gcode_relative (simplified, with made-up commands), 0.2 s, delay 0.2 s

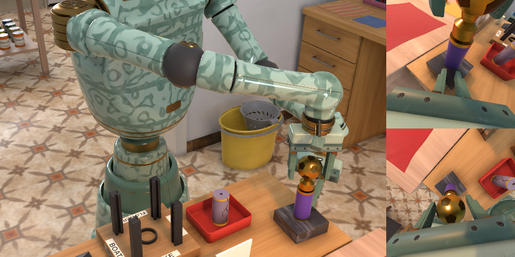R 606 -30 163, 0 -1 -100, -74 -67 1, 70. L 595 9 50, 20 -78 -59, -97 -25 0, 20. Base. Camera 986 -872 816, -56 64 -52, 75 66 1

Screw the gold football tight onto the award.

T1 G91 G1 X0.0 Y1.3 Z-0.2 A0.0 B0.1 C6.4 S70.2
